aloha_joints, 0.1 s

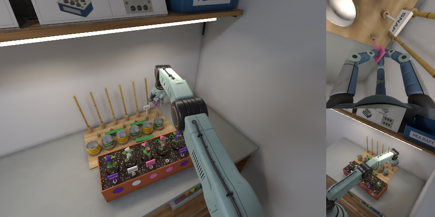R joints 14 68 27 6 64 -15, 756 -174 977, 29 0 -96, 96 -1 29, 9, tips 0 -15 147, 11 6 146, -8 5 148. Torso joints 310. Base. Camera 45 169 1574, 68 -37 -63, -48 -88 0
[0.248, 1.181, 0.464, 0.102, 1.121, -0.262, 0.06, 0.000, -0.015, 0.147, 0.011, 0.006, 0.146, -0.008, 0.005, 0.148, 0.310, 0.000, 0.000, 0.000]

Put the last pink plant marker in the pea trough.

[0.248, 1.181, 0.464, 0.102, 1.121, -0.262, 0.00, 0.000, -0.012, 0.146, 0.007, 0.004, 0.144, -0.004, 0.002, 0.145, 0.310, 0.000, 0.000, 0.000]
